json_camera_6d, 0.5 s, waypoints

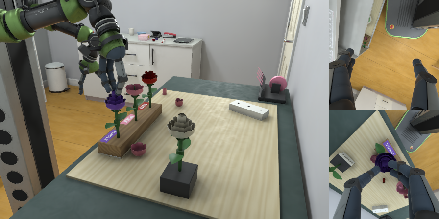R -138 -60 730, -1 91 42, -63 -33 70, 18, tips 0 -17 146, 12 17 146, -12 19 147. L -328 -94 1248, 15 90 42, -99 13 7, 126, tips 0 75 145, 12 -74 147, -12 -74 147. Base. Camera 1308, 0 -91 -42
{"right": {"position": [-0.138, -0.060, 0.730], "rotation": [-0.777, 0.260, -0.573, -0.629, -0.330, 0.704], "gripper": 0.018, "thumb": [0.000, -0.017, 0.146], "index": [0.012, 0.017, 0.146], "middle": [-0.012, 0.019, 0.147]}, "left": {"position": [-0.328, -0.094, 1.248], "rotation": [-0.011, 0.423, -0.906, -0.989, 0.129, 0.073], "gripper": 0.126, "thumb": [0.000, 0.075, 0.145], "index": [0.012, -0.074, 0.147], "middle": [-0.012, -0.074, 0.147]}, "base": [0.000, 0.000, 0.000]}

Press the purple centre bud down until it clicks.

{"right": {"position": [-0.138, -0.061, 0.730], "rotation": [-0.777, 0.260, -0.573, -0.629, -0.330, 0.704], "gripper": 0.007, "thumb": [0.000, -0.013, 0.145], "index": [0.012, 0.012, 0.146], "middle": [-0.012, 0.013, 0.147]}, "left": {"position": [-0.328, -0.094, 1.247], "rotation": [-0.011, 0.422, -0.907, -0.989, 0.129, 0.072], "gripper": 0.126, "thumb": [0.000, 0.075, 0.145], "index": [0.012, -0.074, 0.147], "middle": [-0.012, -0.074, 0.147]}, "base": [0.000, 0.000, 0.000]}
